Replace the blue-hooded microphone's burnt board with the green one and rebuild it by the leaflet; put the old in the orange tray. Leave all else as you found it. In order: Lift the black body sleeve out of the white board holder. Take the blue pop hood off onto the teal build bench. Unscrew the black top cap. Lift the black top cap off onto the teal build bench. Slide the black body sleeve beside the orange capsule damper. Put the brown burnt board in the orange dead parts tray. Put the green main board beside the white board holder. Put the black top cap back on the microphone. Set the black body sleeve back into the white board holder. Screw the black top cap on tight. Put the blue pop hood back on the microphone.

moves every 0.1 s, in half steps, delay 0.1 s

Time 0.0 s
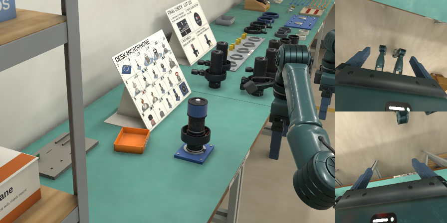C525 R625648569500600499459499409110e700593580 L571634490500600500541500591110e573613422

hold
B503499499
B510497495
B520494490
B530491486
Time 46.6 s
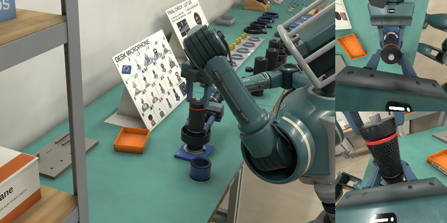C525 R529674586459525412409500542053e621654659 L529651588500600501579501439053e525582514

hold
L500502500498502500514
L500502500498502500508
hold
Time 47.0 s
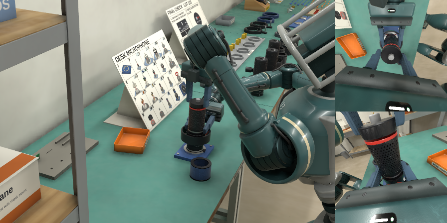C525 R529674586459525412409500542053e621654659 L529652588500600500580500439063e525582515

hold
L500500500500508498500
L500500500500546498500
L500500500502588500500
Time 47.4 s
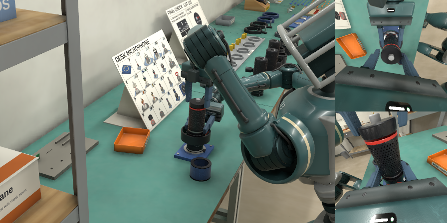C525 R529674586459525412409500542053e621654659 L529652588500600500578500437061e525582515

L500500500502610500500
L500500500500614500500
L500500500500614498500
L500500500500612498500
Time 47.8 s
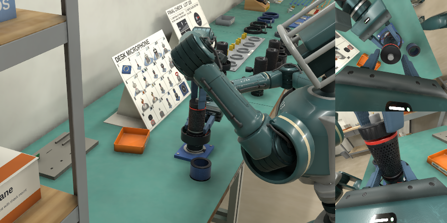C525 R529674586459525412409500542053e622654659 L529652588500600500506500400061e515590515

L500500500500612500500e476526502
L500500502502614500500
L500500500500614498500
L500502500500612498500
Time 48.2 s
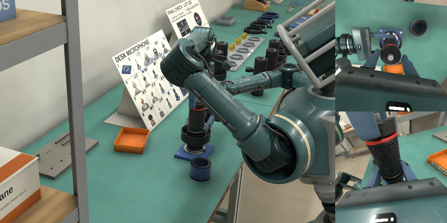C525 R529674586459525412409500542053e622654659 L529652588500600500438500422061e511595515

L500500502500612500500e482524505
L500500500502612500500
L502500500500614498500
L500502500500614498500e487526507
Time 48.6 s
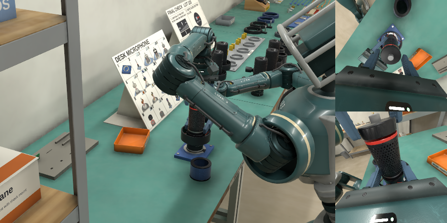C525 R529674586459525412409500542053e622654659 L529652588500600500400500493061e507601516

L500500500500612500500
L500500500502614500500
L500500500500612500500
L500500500500612500500e491522507
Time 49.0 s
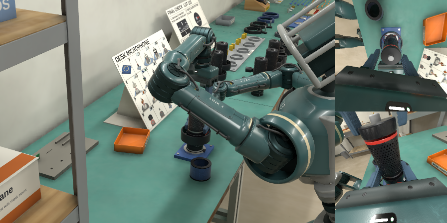C525 R529674586459525412409500542053e622654659 L529652588500600500428500570061e504607518

L500500500500614498500
L500500500500614498500
L500500500500614500500e493520509
L500500502500612500500
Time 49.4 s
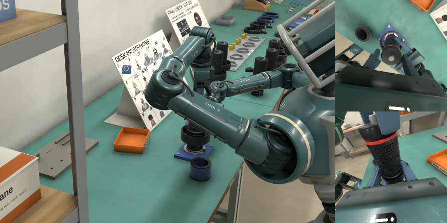C525 R529674586459525412409500542053e622654659 L529652588500600500514500599061e501613520

L500500500500612500500e496514506
L500502500500614498500e500500500
L500500500500614500500
L500498500500612500500
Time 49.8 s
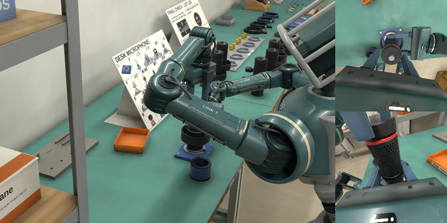C525 R529674586459525412409500542053e622654659 L529652588500600500583500556061e501615521

L502500500500612500500e497518508
L500500500500606500500
L500500500500568500500
hold
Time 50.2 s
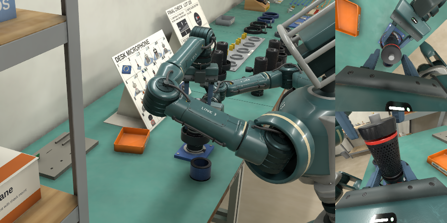C525 R529674586459525412409500542053e621654659 L529652588500600500599500489061e500618522

hold
hold
L500500500500500500460
L500500500500500500460
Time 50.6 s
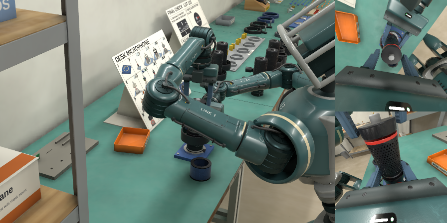C525 R529674586459525412409500542053e622654659 L529652588500600500598500478061e500619522

L500500500500500500460
L500500500500500500490
L500500500500478500490
L500500500500438500490
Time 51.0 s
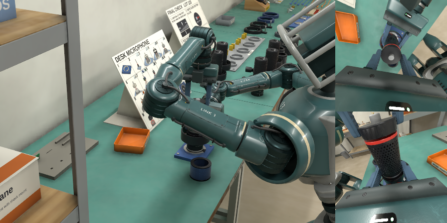C525 R529674586459525412409500542053e621654659 L529652588500600500598500479052e500619522

L500500500500408500500e505478492
L500500500500398500500
L500500500500398500500
L500500500500400500500
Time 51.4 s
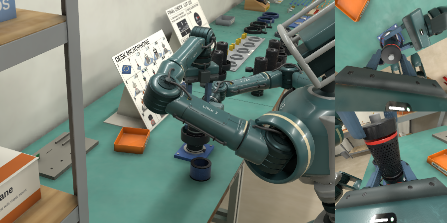C525 R529674586459525412409500542053e621654659 L529652588500600500590500544052e501616521

L498500500500400500500e507476491
L498500500498398500500
L498500500498398502500
L500500498498398502500
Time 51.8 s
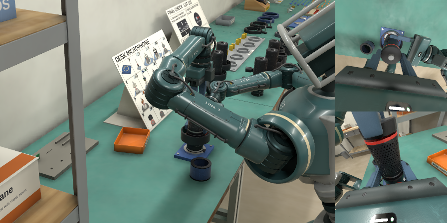C525 R529674586459525412409500542053e621654659 L529652588501600500536500593052e502611519

L500500498498398502500e511476493
L500500498498398500500
L500500498498398500500
L498500500498398500500e513474493
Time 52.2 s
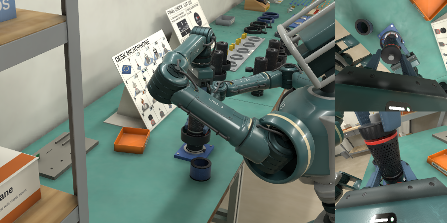C525 R529674586459525412409500542053e621654659 L529652588501600500463500593052e504607518

L498498500500422502500
L500496500500460502500
L500492498
L500490500
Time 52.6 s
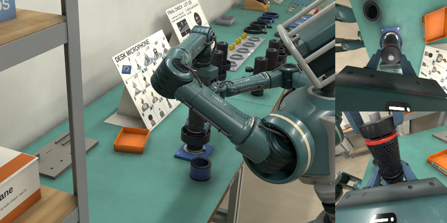C525 R529674586459525412409500542053e621654659 L529651588500600500426500567052e506603517

L500492500
L500496500
hold
hold
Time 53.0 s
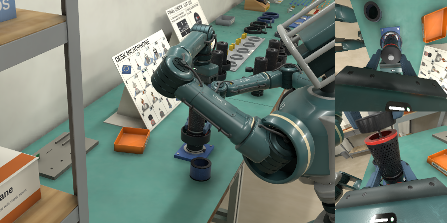C525 R529674586459525412409500542053e622654659 L529650588500600500426500567052e507602517

hold
L500486500
L494476496500504500500
L479478490500512500500
L462490479500518500500
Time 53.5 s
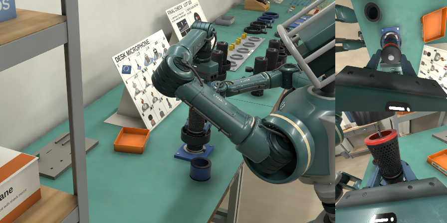C525 R529674586459525412409500542053e622654659 L529647588500600500427500568052e507602516

L445500470500528500500
L433506463500534500500
L427508460498538500500
L424508458498538500500e482524455
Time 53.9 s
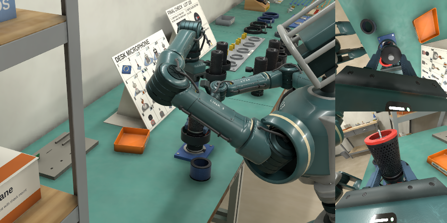C525 R529674586459525412409500542053e622654659 L518646582500600501441500581052e503606509

L427506460500538500500e486522457
R500498500 L427508460500538500500e489524459
R500492500 L425512460500538500500e489526463
R500482500 L427516462500536500500e491524465
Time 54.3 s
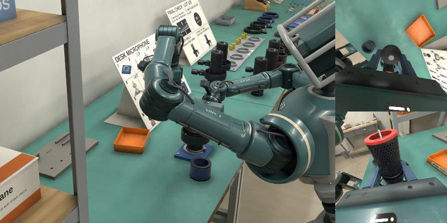C525 R529674586459525412409500542053e622654659 L502648573500600500466500594052e500611500

R500472500 L433534463500534500500
R500462500 L439558467500532502500
R500446500e502468504 L458582477500522502500
R500432500e498458502 L477600488500512500500
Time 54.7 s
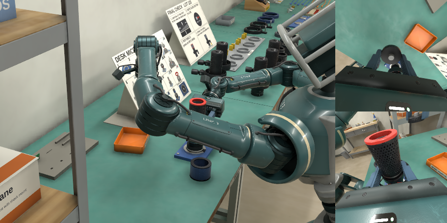C525 R529669586459525412409500542053e622651659 L487655565500600500491500600052e497618493

R500424500e500456504 L492608495
R500424500e500456500 L498608498500502500500
R500422502 L502602500
R498422502 L502592500
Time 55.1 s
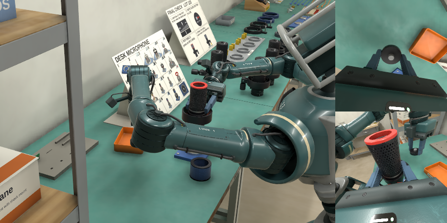C525 R529652586460525412409500542053e622639660 L484681564500600500496500600052e495629490

R498424500 L502568500
R500428498 L502544500
R502442500498500502500 L500528500
R500462500 L500522500
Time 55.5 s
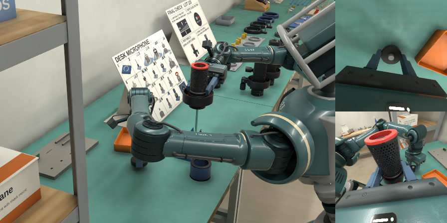C525 R529636586460525412409500542053e621632659 L484694564500600500496500600052e494634490

R500482500 L500514500
L500504500500500500514
hold
hold
